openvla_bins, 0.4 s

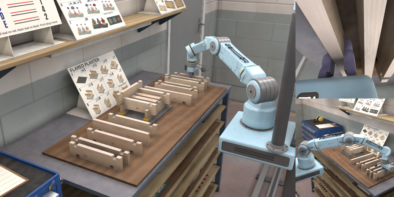R 286 -130 2230, 0 92 39, -48 34 -81, 16. Base. Camera 795, 0 -92 -39

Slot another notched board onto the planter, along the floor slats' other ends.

121 81 91 128 138 132 2 128 128 128
